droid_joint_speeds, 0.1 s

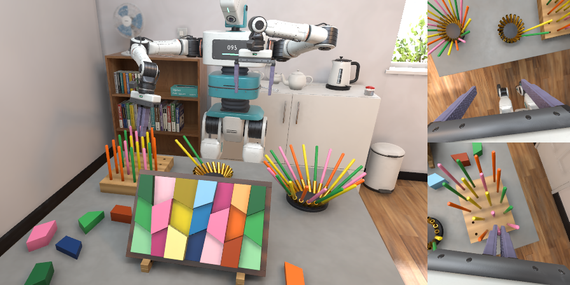R joints 94 39 -105 77 -97 71 -119, 614 -284 150, 24 -9 -97, -36 -93 0, 9. L joints 108 38 -88 106 -73 98 -110, 417 143 312, 0 0 -100, 0 -100 0, 128. Torso joints 379. Base. Camera 1652 271 598, -90 -21 -39, -24 97 1

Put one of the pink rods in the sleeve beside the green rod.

[0.30, 0.01, -0.04, 0.03, 0.20, 0.19, -0.07, 1.00, 0.00, 0.00, 0.00, 0.00, 0.00, 0.00, 0.00, 0.00, 0.001, 0.000, 0.000, 0.00]
